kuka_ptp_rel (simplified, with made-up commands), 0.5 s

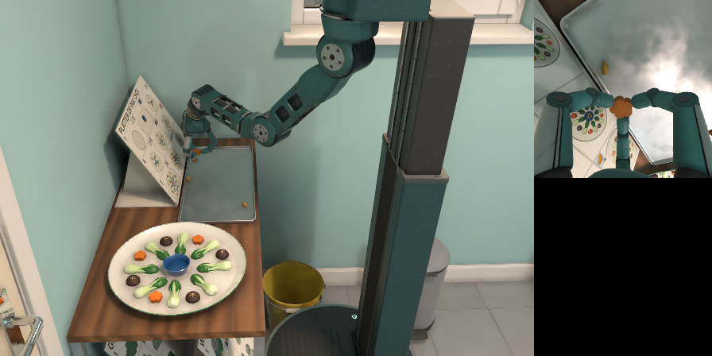R joints 42 33 67 -9 -61 -165, 477 -381 61, 1 0 -100, -57 82 -1, 28, tips 0 -23 136, 19 11 136, -19 11 136. Torso joints 690. Base. Camera 300 1148 935, -3 -84 -54, -100 3 1

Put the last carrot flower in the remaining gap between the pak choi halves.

PTP_REL {A1 -1.54, A2 -5.72, A3 8.93, A4 -4.64, A5 1.40, A6 6.60}
GRIP(24.3)
